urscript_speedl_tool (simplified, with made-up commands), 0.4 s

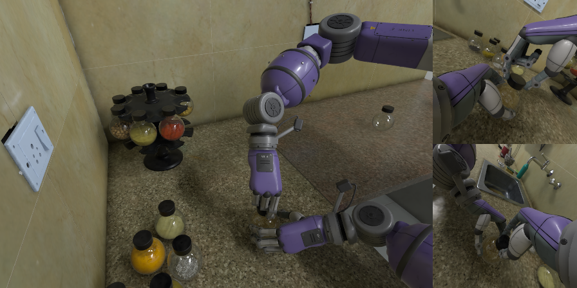R 100 437 377, 0 100 1, -7 1 -100, 20, tips 8 20 124, 17 66 125, 6 43 64, -10 42 57. L 102 492 380, -52 50 69, 80 0 60, 63, tips 15 -9 124, 21 -86 126, 4 -87 125, -12 -82 121. Camera 534, -2 56 83, 100 4 0

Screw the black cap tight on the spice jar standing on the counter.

right: speedl(in_tool([-0.001, 0.002, 0.000, -0.01, 0.01, 0.51]), a=5)
right: rq_move(241)
right: set_thumb([0.008, 0.001, -0.002])
right: set_index([-0.004, 0.002, 0.003])
right: set_middle([0.000, 0.003, -0.004])
right: set_ring([0.000, 0.003, -0.002])
left: speedl(in_tool([0.000, 0.000, 0.000, 0.00, 0.00, 0.00]), a=5)
left: rq_move(127)
left: set_thumb([0.003, 0.002, 0.000])
left: set_index([0.000, 0.000, 0.000])
left: set_middle([0.000, 0.000, 0.000])
left: set_ring([0.000, 0.000, 0.000])
